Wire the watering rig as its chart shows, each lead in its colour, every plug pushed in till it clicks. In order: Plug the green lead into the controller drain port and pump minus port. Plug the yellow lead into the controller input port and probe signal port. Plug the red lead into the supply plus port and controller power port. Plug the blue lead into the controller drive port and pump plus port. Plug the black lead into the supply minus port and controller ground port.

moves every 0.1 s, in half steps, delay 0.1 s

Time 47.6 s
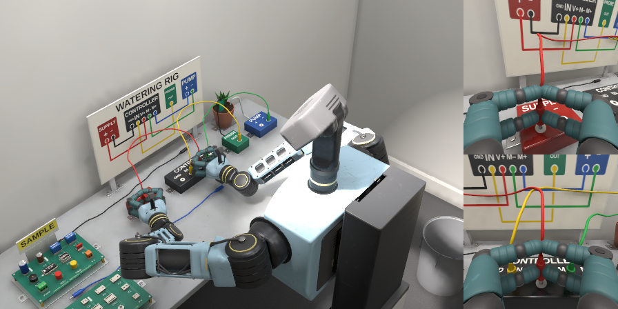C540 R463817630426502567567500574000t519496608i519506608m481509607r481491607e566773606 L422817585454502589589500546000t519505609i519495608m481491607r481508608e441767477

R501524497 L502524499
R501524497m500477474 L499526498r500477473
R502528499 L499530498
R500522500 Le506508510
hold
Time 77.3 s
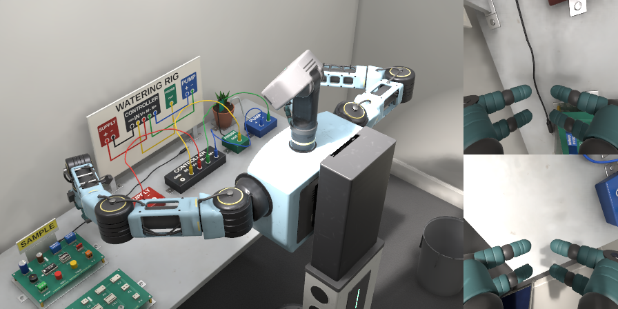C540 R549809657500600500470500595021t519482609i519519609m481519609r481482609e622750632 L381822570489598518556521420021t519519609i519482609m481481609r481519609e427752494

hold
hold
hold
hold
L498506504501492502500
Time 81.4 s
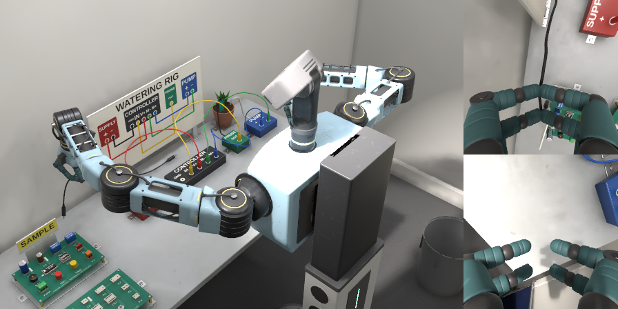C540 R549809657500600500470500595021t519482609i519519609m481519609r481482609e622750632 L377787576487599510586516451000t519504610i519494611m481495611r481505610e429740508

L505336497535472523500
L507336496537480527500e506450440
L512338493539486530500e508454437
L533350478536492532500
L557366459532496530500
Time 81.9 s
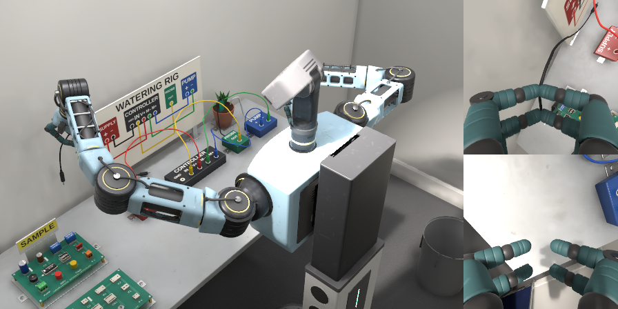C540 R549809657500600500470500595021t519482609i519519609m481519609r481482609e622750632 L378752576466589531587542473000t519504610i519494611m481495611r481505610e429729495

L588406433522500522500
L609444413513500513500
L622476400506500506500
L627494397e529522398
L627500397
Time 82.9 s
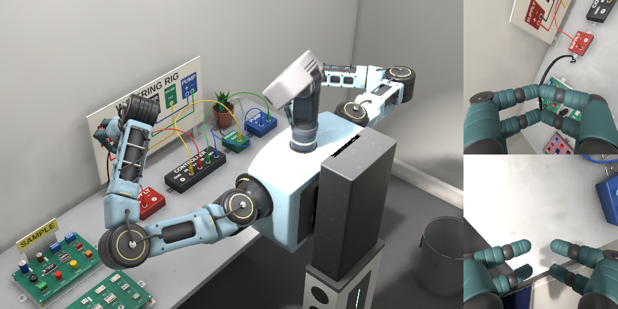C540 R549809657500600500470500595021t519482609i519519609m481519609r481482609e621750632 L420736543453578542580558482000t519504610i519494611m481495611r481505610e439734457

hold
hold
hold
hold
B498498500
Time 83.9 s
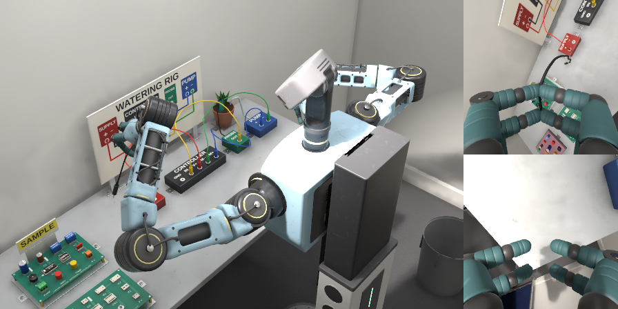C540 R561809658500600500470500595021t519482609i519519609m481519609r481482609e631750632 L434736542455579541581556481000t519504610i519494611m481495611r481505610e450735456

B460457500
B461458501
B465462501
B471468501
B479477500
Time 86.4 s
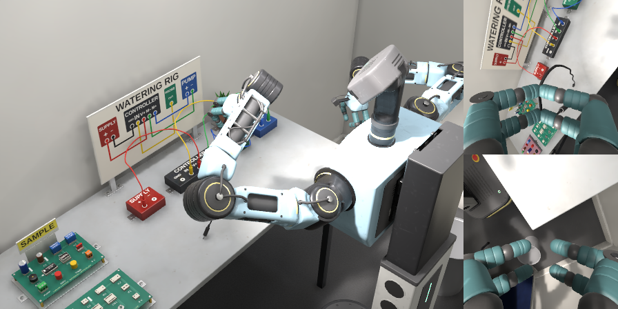C540 R597809661500600500470500595021t519482609i519519609m481519609r481482609e670750637 L491735567453578541579558480000t519504610i519494611m481495611r481505610e484722479

L612492613498508504500e527430642
L612492613500510504500e542438640
L612492613499510505500e556446637
L612492613499510505500e569454634
L609494612499510505500e580464629
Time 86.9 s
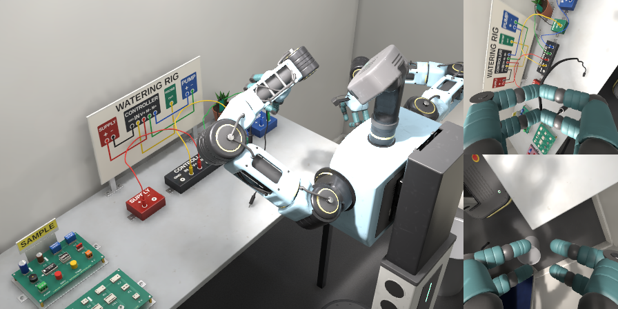C540 R597809661500600500470500595021t519482609i519519609m481519609r481482609e670750636 L514733591452577542575561474000t519504610i519494611m481495611r481505610e490707508

L602500604498510504500e581476615
L559526567492510498500
L508556521484510489500
L455576471481510484500
L420584436479508480500
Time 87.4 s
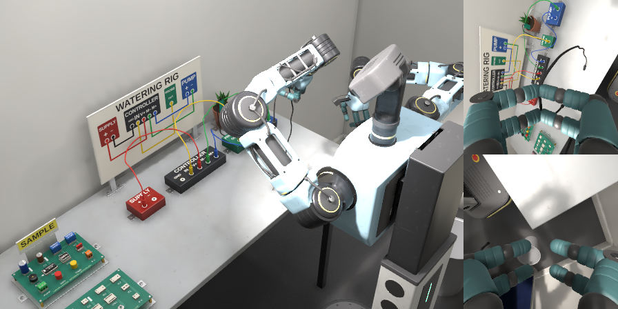C540 R598809661500600500470500595021t519482609i519519609m481519609r481482609e670750636 L528738607456581539574557465000t519504610i519494611m481495611r481505610e502703529

L404586418478508478500
L403586411476506479500e422564409
L403586411476506479500e434564402
L401586412476504479500
L400586411478502478500
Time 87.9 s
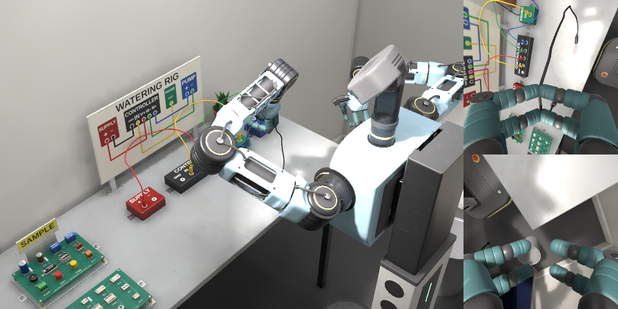C540 R598809661500600500470500595021t519482609i519519609m481519609r481482609e670750636 L508757590471592527579539453000t519504610i519494611m481495611r481505610e485716513

L398586412478502478500
L400586411478500478500
L400586411478500478500
L401586413478500478500e496552419
L401588413480500479500e502544426
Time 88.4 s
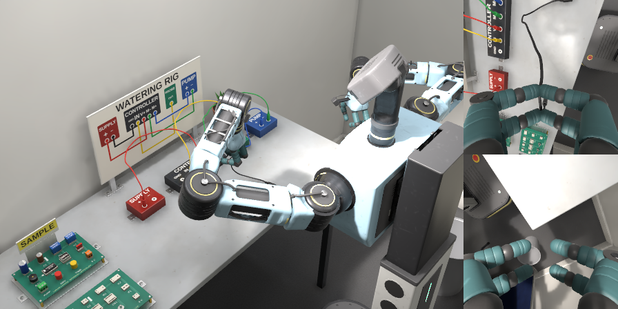C540 R597809661500600500470500595021t519482609i519519609m481519609r481482609e670750636 L487776572487598513583518447000t519504610i519494611m481495611r481506610e478731493

L401586413481500481500
L400586411483500483500
L400586411487500489500
L401588413
L404592418
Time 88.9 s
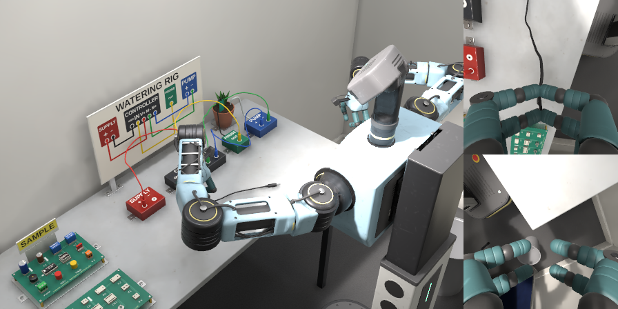C540 R597809661500600500470500595021t519482609i519519609m481519609r481482609e670750636 L464796551501600501584500446000t519504610i519494611m481495611r481506610e480742476

L409600431
L427614467
L446626507e487526536
L465628547e478528572
L477622570e477532591
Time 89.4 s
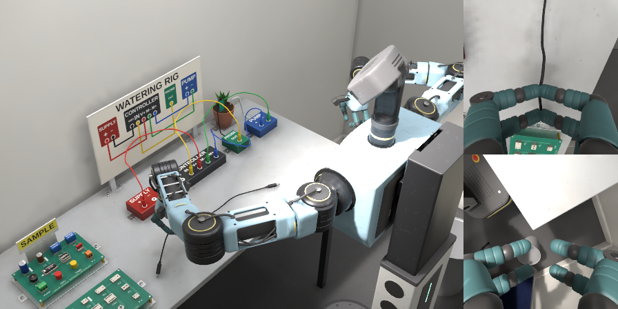C540 R597809661500600500470500595021t519482609i519519609m481519609r481482609e670750636 L450818545501600500584499446000t519504610i519494611m481495611r481506610e480748475

L485602572e480534596
L490580564
L495548543
hold
hold
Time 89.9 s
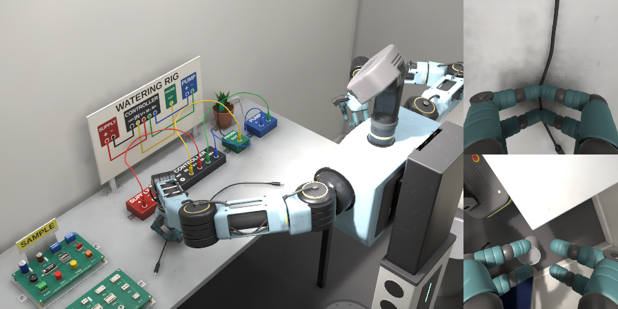C540 R597809661500600500470500595021t519482609i519519609m481519609r481482609e670750636 L447837557501600499584499446000t519504610i519494611m481495611r481506610e476754491

hold
hold
hold
hold
hold
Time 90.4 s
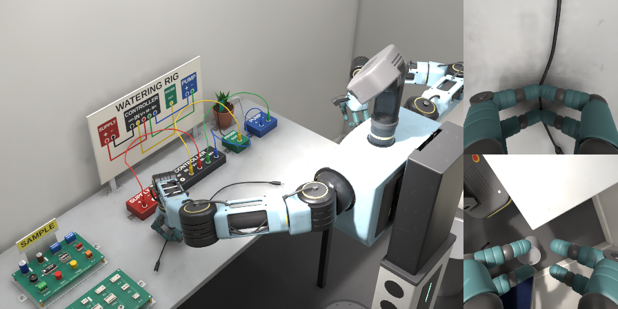C540 R597809661500600500470500595021t519482609i519519609m481519609r481482609e670750636 L447837557500600500584500446000t519504610i519494611m481495611r481506610e476754492

L501498502
hold
hold
hold
hold
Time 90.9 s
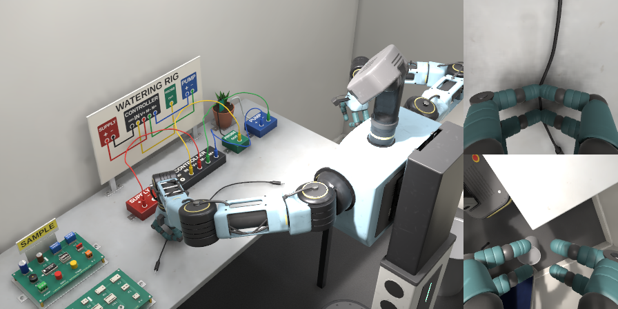C540 R597809661500600500470500595021t519482609i519519609m481519609r481482609e670750636 L447837558500600500584500446000t519504610i519494611m481495611r481506610e476754492

R479504485500502500500 Lr500484485
R453510468500506500500 Lt500494493i500511489m500510490r500490490
R416518445500512500500 Lt500505497i500498495m500497496r500503496
R387526428500520500500 L500498500t500513498i500489498m500488498r500512498
R368530416500526500500 L500490500t500513500i500488500m500487500r500513500
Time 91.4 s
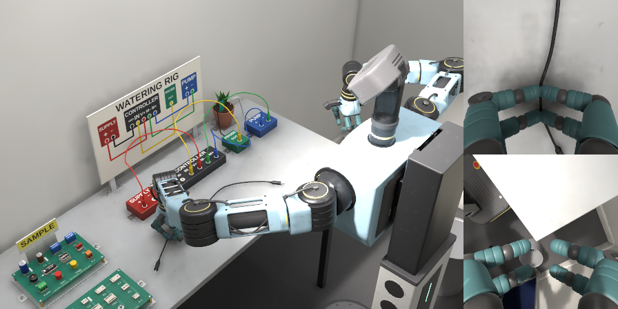C540 R588811656501600500474500597021t519482609i519519609m481519609r481482609e665748641 L447837558500600500584500446000t519507608i519493608m481493609r481507608e476754492

R358532408499530503500e351474563 L501482497500498500500m500490501
R355532405499534503500e337478551 L500470493500496500500
R355532405499536503500e327486534 L499460487500490500500
R355532405499536503500e320498515 L493456474500482500500
R354534404499534503500e323510497 L490458457500474500500
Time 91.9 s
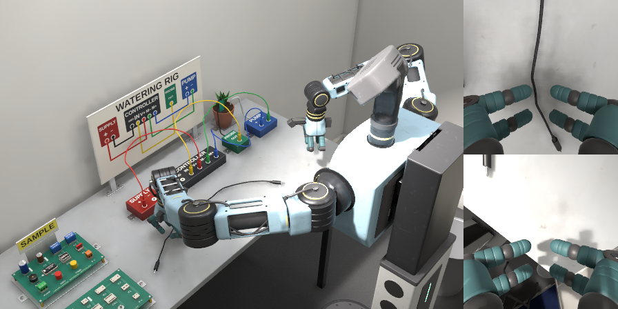C540 R558818637501600500497500600021t519482609i519519609m481519609r481482609e633743653 L446832557499600500586500449021t519518609i519482609m481482609r481519609e476753490

R356532404499530503500e325516477 L486468438499464498500
R364530409500526504500 L484476426499458498500
R384524423500518504500 L483486424500458500500
R410520440500512504500 L482492427500462500500
R445512463 L485496437500470500500
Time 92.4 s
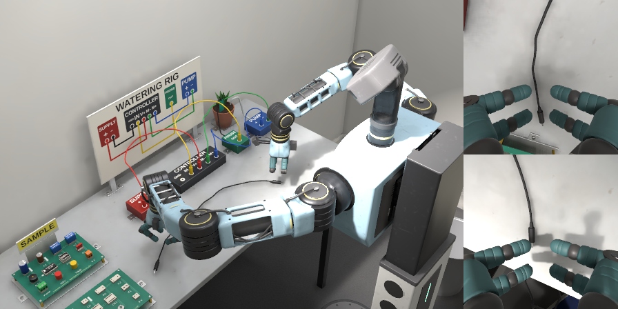C540 R530825619502600500516500599021t519482609i519519609m481519609r481482609e598746649 L443826543500600500596500474021t519518609i519482609m481481609r481519609e478750480

L489498446500478500500
L493498457500486500500
L495498468
L498498480
hold
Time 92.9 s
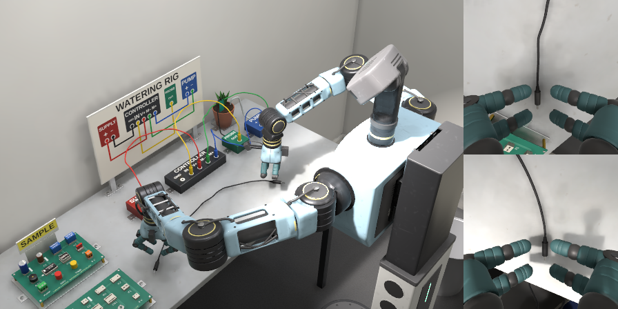C540 R525826616500600500518500598021t519482609i519519609m481519609r481482609e591748646 L440826533500600501599500487021t519518609i519482609m481481609r481519609e481750472

hold
hold
hold
hold
hold
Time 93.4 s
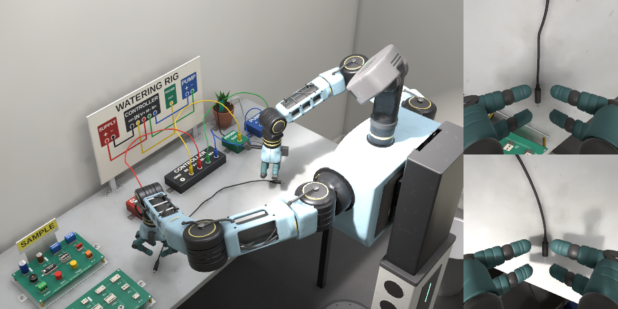C540 R525826616500600500518500598021t519482609i519519609m481519609r481482609e592748646 L440826533500600500599500487021t519518609i519482609m481481609r481519609e481750471

R504498502
L504498500
hold
R503500501
hold
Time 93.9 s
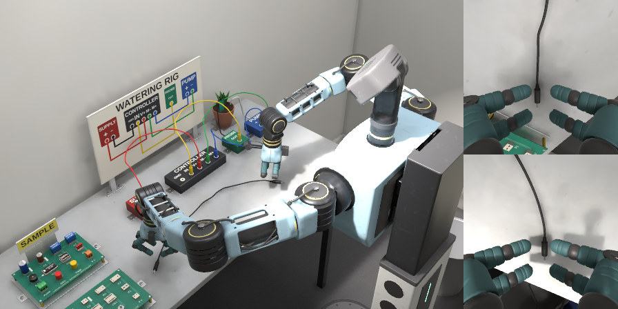C540 R525826616500600500518500598021t519482609i519519609m481519609r481482609e592748646 L440826533500600500599500487021t519518609i519482609m481481609r481519609e481750471

hold
R503516505 L498514501
R503532510500498500500 L496532500
R503550512 L495548499
R502558511e489524493 L496556500
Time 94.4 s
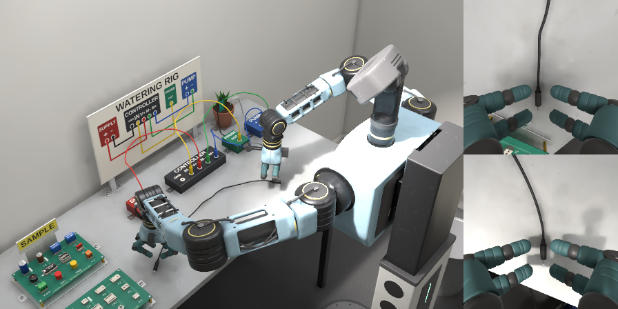C540 R525829617500600500517500598021t519482609i519519609m481519609r481482609e592749646 L439829533500600500599500487021t519518609i519482609m481481609r481519609e481750472

R501552506 L497550499
R504540502t500505500i500495500m500495500r500505500 L502540499t500495500i500505500m500505500r500495500
R504524500 L503524498
Rt500505500i500495500m500495500r500505500 Lt500495500i500505500m500505500r500495500
Rt500505500i500495500m500495500r500505500 Lt500495500i500505500m500505500r500495500
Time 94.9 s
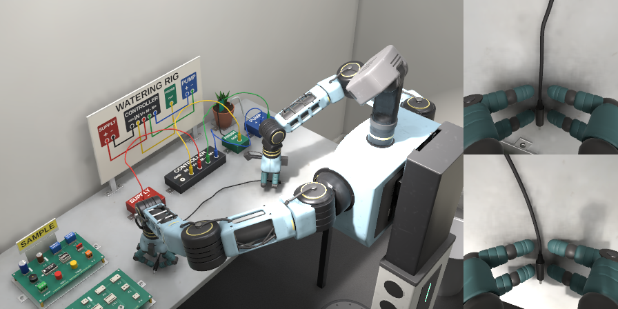C540 R525838618500600500517500599013t519486609i519515609m481515609r481486609e590753645 L439838533500600500599500487013t519514609i519485609m481485609r481515609e480754475

Rt500505500i500495500m500495500r500505500 L503500501t500495500i500505500m500505500r500495500
Rt500505500i500495500m500499500r500501500 Lt500495500i500505500m500503500r500495500
Rt500505500i500495500m500501500r500499500 Lt500495500i500505500m500499500r500501500
Rt500505500i500495500 Lt500495500i500505500
Rt500505500i500495500 Lt500495500i500505500
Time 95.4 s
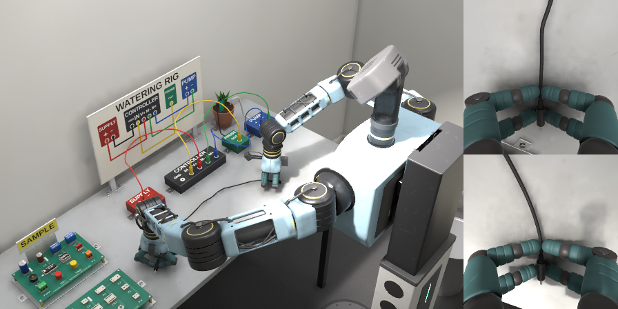C540 R525838618500600500517500599000t519492610i519509610m481513609r481488609e590753645 L439838533500600500599500487000t519507610i519491610m481488609r481512609e480754475

Rt500504496i500493495m500493496r500507496 Lt500496497i500506496m500506496r500494496
Rt500512488i500482483m500481485r500518485 Lt500489489i500517484m500518486r500482486
Rt500517481i500476471m500475474r500524474 Lt500483482i500524472m500524475r500475475
Rt500518480i500475469m500476472r500524472 Lt500483481i500525469m500524473r500476472
Rt500516483i500477473m500478476r500522477 Lt500485485i500522474m500522477r500477476
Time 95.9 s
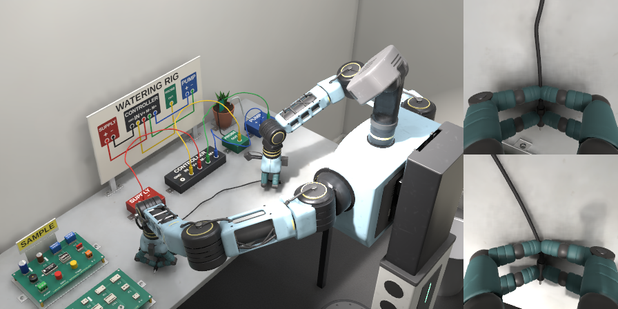C540 R525838618500600500517500599000t519496607i519506607m481509607r481491607e590753645 L439838533500600500599500487000t519504607i519495607m481491607r481509607e480754475

Rt500515485i500478475m500478476r500522476 Li500521475r500478477
Li500522474
Ri500478474m500477475r500523475 Lt500485485m500522476r500478476
Lt500485484i500522473m500523475r500477475
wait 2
R498478497 L505476504
R493452492 L510450508
R488414488r500523474 L514412512500500500500m500523474e502470487
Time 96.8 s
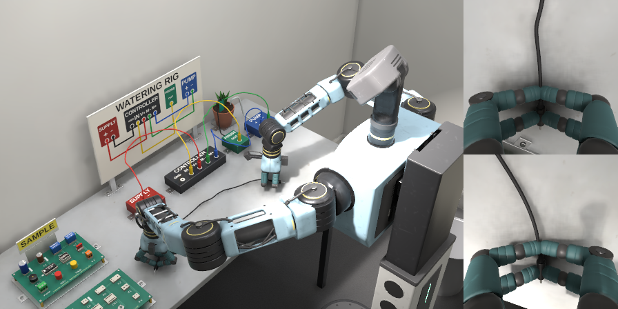C540 R525837618500600500517500599000t519496607i519505607m481509607r481491607e590753645 L439837533500600500599500486000t519504607i519495607m481491607r481509607e480754475

R485390483m500477474 L521390515r500477474
R488392484 L519392516
R492412486 L517410513
R495444491 L510444508
hold
